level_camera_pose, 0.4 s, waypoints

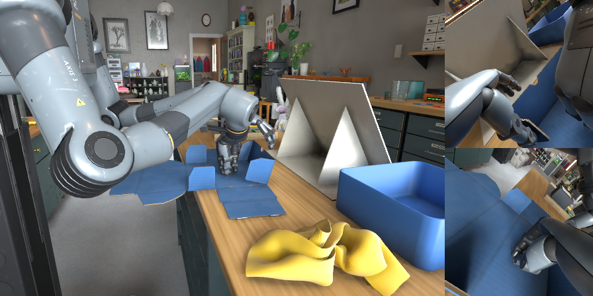R 7 278 745, 1 100 0, -19 0 98, 0, tips 15 43 122, 24 49 123, 6 48 123, -13 52 121. L 101 236 843, 23 97 -6, -95 24 22, 83, tips 17 3 124, 28 -97 125, 6 -96 125, -17 -97 121. Base. Camera 1096, 0 27 96, 100 1 0
R502569436501600500481500598000t500500500i500500500m500500500r500500500 L525559461523597494405524522083t500500500i500500500m500500500r500500500 B500500500

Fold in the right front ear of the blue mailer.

R502573437500600501481499598000t508537478i499481490m500492496r499501500 L526560462515599497402515515083t500499500
